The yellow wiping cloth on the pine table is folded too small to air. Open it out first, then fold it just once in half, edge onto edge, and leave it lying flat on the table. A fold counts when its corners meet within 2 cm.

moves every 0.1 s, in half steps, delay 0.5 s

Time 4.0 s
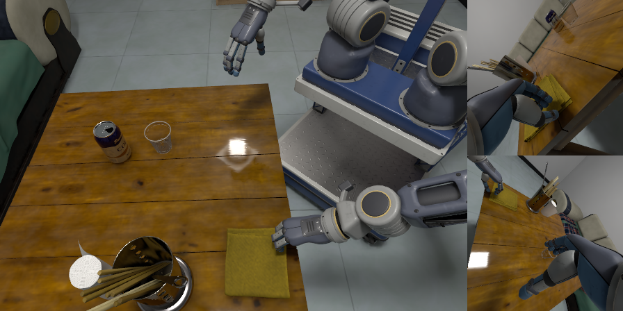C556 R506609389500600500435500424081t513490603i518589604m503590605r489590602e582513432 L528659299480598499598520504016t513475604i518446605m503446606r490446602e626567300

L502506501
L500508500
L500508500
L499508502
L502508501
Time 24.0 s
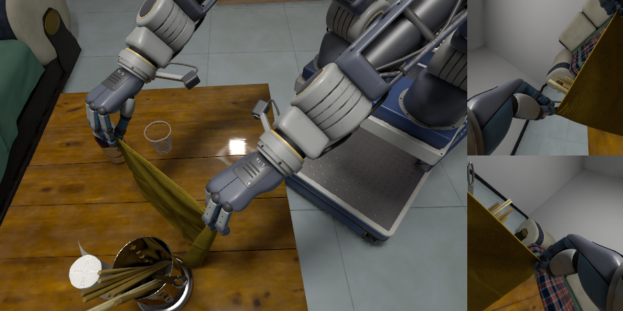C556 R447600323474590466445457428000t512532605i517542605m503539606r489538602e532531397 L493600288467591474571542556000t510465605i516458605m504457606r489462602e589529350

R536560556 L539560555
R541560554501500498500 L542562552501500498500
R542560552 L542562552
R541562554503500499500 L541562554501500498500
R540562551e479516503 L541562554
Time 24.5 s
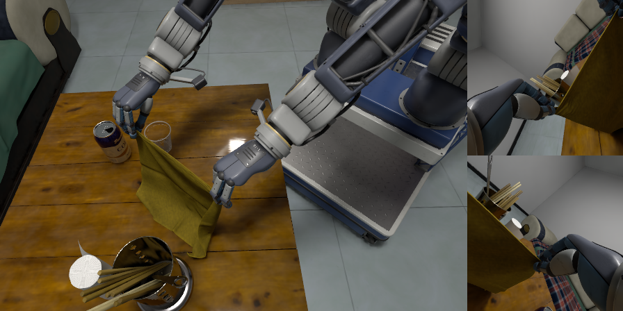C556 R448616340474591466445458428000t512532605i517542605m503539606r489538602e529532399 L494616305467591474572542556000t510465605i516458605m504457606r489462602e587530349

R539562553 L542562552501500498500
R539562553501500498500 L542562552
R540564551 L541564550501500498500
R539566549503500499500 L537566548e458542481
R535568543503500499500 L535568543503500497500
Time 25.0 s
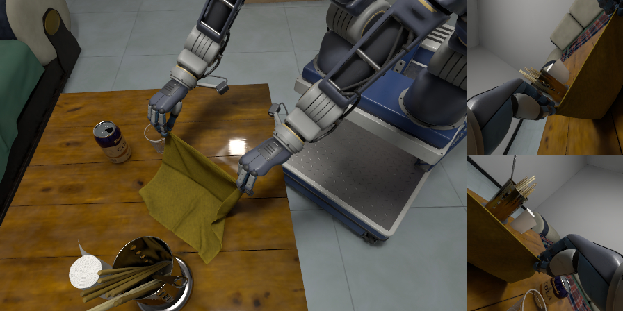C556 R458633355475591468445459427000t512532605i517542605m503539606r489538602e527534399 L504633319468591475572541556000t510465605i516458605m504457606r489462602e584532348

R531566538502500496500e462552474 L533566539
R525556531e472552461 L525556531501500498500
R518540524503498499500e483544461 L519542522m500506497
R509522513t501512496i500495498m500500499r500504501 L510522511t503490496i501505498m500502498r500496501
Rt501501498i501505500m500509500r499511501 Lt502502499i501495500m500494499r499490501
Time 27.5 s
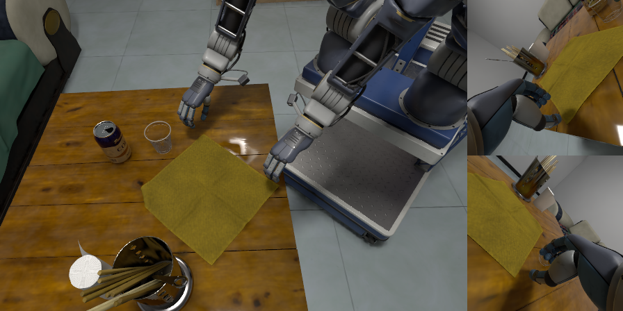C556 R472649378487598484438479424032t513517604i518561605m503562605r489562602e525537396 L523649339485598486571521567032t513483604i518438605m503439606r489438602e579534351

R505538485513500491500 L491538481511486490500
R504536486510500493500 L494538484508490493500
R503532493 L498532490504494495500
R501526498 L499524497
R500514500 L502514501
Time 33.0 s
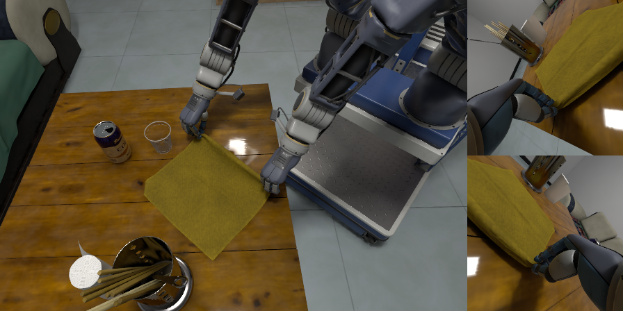C556 R471657372497600496436495423000t514527604i519540605m503537605r489539602e524540389 L520657332497600496563506577000t513469605i518456606m503460606r489461602e574539349

R538496509 L537496510
R537496510 L537498510
R537498510 L537498510
R535498510 L535498510
R532498508 L532496508
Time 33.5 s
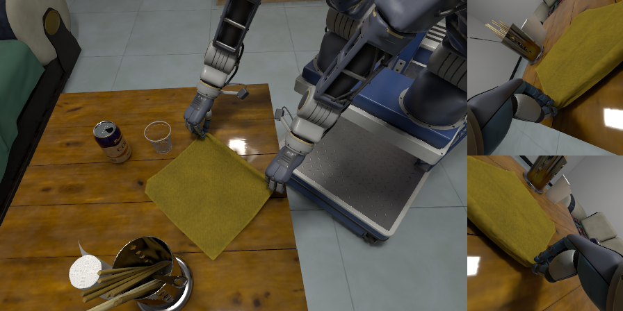C556 R475657373497600496436495423000t514527604i519540605m503537605r489539602e525540389 L523657333497600496563506577000t513469605i518456606m503460606r489461602e575538349

R519498507 L520498505
hold
R502498501
hold
hold
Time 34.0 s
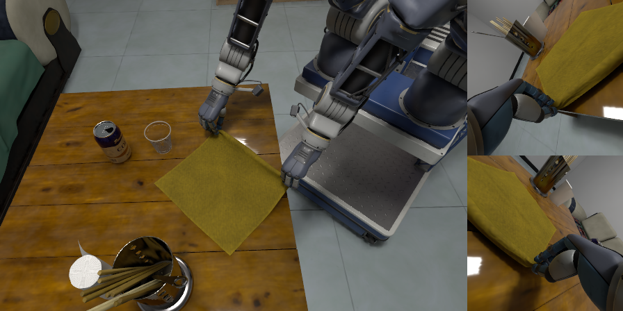C556 R485657376497600496436495423000t514527604i519540605m503537605r489539602e529537388 L533657336497600495563506577000t513469605i518456606m503460606r489461602e579535349

hold
R495480496499500502500 L496478494499502502500
R488460488498500504500e522472523 L489458486498504504500
R481440478496500505500 L480438477496506505500
R476430471496502505500 L474430470495506506500
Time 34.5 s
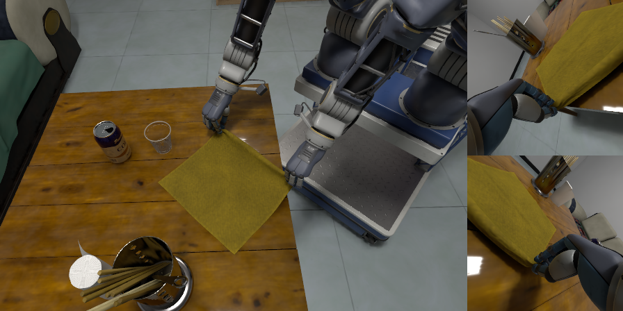C556 R486657376497600496436495423000t514527604i519540605m503537605r489539602e530537388 L534657336497600496563506577000t513469605i518456606m503460606r489461602e579535349

R468430463496502505500 L466430460492508507500
R459440455493502506500 L456440451492510507500
R452464447492502507500 L449464444491510509500
R449488444492502507500 L446488440491510509500e491522458
R449518444493502506500 L446518440491508509500
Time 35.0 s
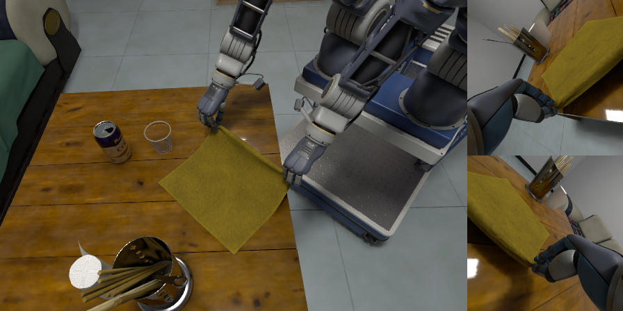C556 R483648372495600494436492424000t514527604i519540605m503537605r489539602e534532393 L531648332494600494566509575000t513469605i518456606m503460606r489461602e585530352

R452540447493502506500 L450540446492508507500
R458556452495500506500 L455558450494508508500
R462564458495500506500e455564450 L459564455495506506500
R469568468496502505500 L468568463496504505500
R474566475 L475566473496504505500
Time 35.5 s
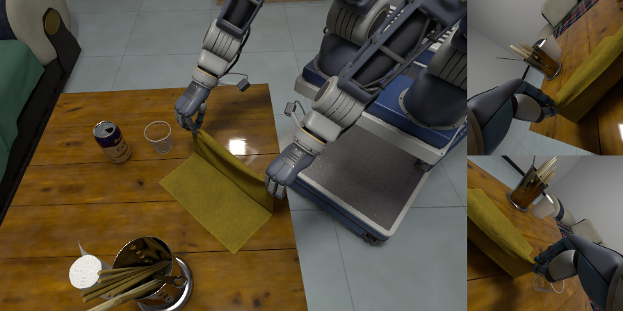C556 R470638359489599488435484426000t514527604i519540605m503537605r489539602e537529393 L518638318486598487571519568000t513469605i518456606m503460606r489461602e589528351

R484554482 L482554481
R490538489499500502500 L488538488499502502500
R495518496 L495518496
L500504500499500502500
L502498501
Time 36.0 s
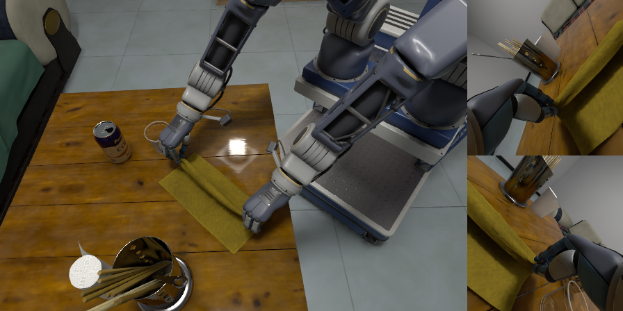C556 R460654347486598484435479427000t514527604i519540605m503537605r489539602e526545380 L507654306480597483573526563000t513468605i518456606m503460606r489461602e579545334

hold
hold
Rt500510498i498496498m500501500r500503500 Lt500489496i499505498m500501498r500497501
Rt499504499i499505500m500510500r500506499 Lt500498498i499497499m500493499r499491501
Rt499499500i499511500m500510499r500513500 Lt499505500i500491500m500489499r500488500
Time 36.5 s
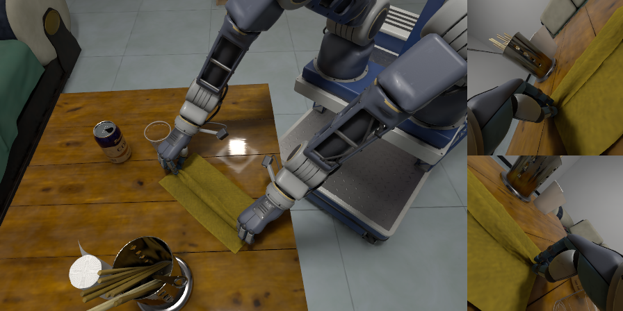C556 R458661345485598484435478427000t514527604i519540605m503537605r489539602e523553375 L504662303479596483574527562000t513468605i518456606m503460606r489461602e576553329

Rt499497501i499514501m500514500r500510500 Lt499507500m500488500r500491500
Ri499511500r500509500 Li500493500r501492500
Ri499504500m500506501 Li500498500
Lt500501500m500499500
R500498500i500498500 L500498500r500499500
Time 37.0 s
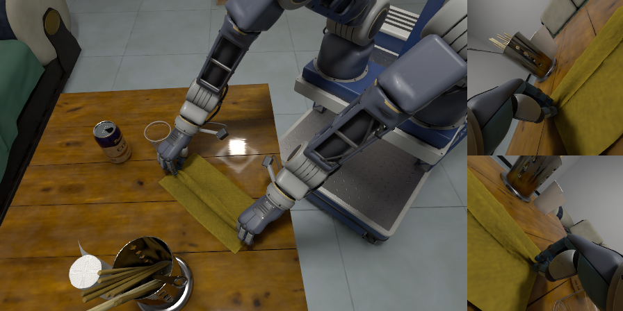C556 R458661345485598484435478427001t513529604i518543605m503542605r489542602e523553375 L505662303479596483574528562000t513468604i518454605m503457605r489457603e576553329

R494498493498500499500 L494498493
R488498488 L489498486
R485498484 L486498483
R484498482 L482498481
R482498481 L482498481
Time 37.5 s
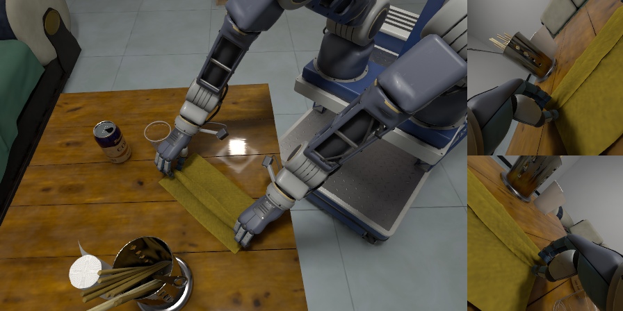C556 R458661345485598484435478427015t512525605i517553605m503553605r489553602e523553375 L505662303479596483574528562015t512475604i518447605m503447605r490447602e576553329

R481498480 L482498481498500499500e495512496
R482498481 L483496479
R484496482 L484496482
R488486488e494498508 L488486488
R494472495e500484513 L494474495
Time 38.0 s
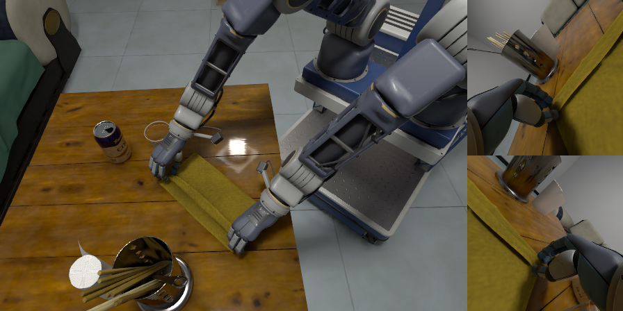C556 R454661341485597483435478427015t512525605i517552605m503553605r489553602e522555375 L501662299479596483574527562015t512475604i518447605m503447605r489447602e575555328

R501452503e511466520 L502452501
R511436509t500495500i500506500m500505500r500506500e521452527 L510434511t500506500i500494500m500494500r500494500
R525420527t500493500i500508500m500508500r500508500e533434537 L523420526t500508500i500492500m500493500r500492500
R538414542t500495500i500505500m500505500r500505500e545424547 L538414542t500505500i500494500m500495500r500495500
R551418556t500491500i500509500m500509500r500509500e551422552 L551418556t500509500i500491500m500492500r500492500
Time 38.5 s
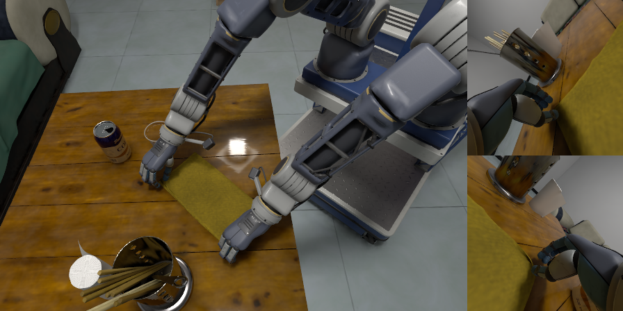C556 R450660336485597483435478427015t512525605i517552605m503553605r489553602e520557375 L497660295479596482574528562015t512475604i518447605m503447605r489447602e574557328

R560430565e554428556 L559428564
R562442566e553438553 L560442565
R556456561e546450548 L556456561
R545470547e533466537 L544470549
R531482534500500500500 L529482533
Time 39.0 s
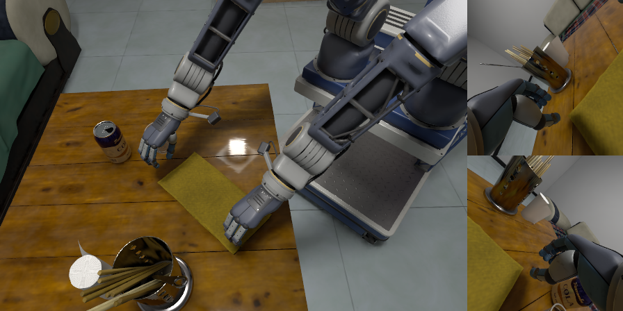C556 R457640345485597483435477428028t512519605i517560605m503560605r489560602e530538386 L504639303479596482574528562029t512481604i518439606m503440605r489439602e583538339

R515492516 L515492516
R505496504 L506496505
hold
hold
hold
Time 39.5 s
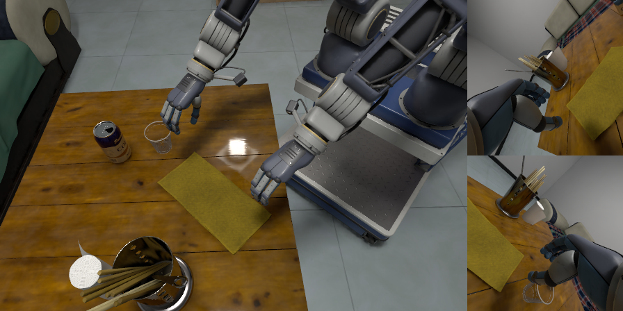C556 R469630358485597483435477427039t512514605i517566605m503566605r489566602e539527397 L516629316479596482574528562040t512487604i518434606m503435605r489434602e593527350

hold
R502498501
hold
hold
hold
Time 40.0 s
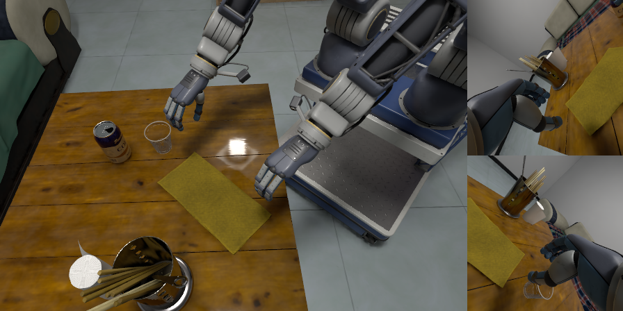C556 R471629359485597483435477427039t512513605i517566605m503566605r489566602e541526398 L517629317479596482574528562040t512487604i518434606m503435605r489434602e594526352

hold
hold
hold
hold
hold
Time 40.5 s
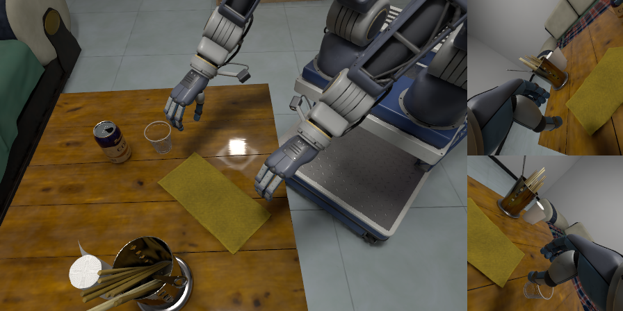C556 R471629359485597483435477428039t512513605i517566605m503566605r489566602e541526398 L517629317479596482574528562040t512487604i518434606m503435605r489434602e594526352

hold
hold
hold
hold
hold
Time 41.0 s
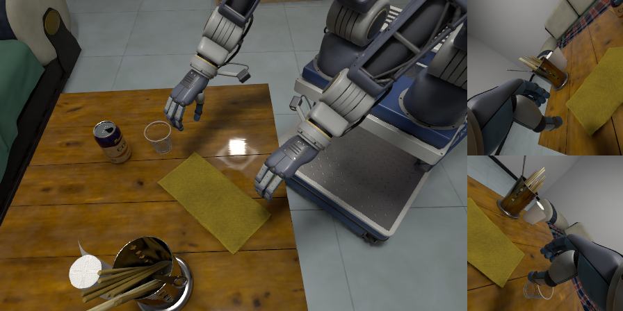C556 R471629359485597483435477428039t512513605i517566605m503566605r489566602e541526398 L517629317479596482574528562040t512487604i518434606m503435605r489434602e594526352

done
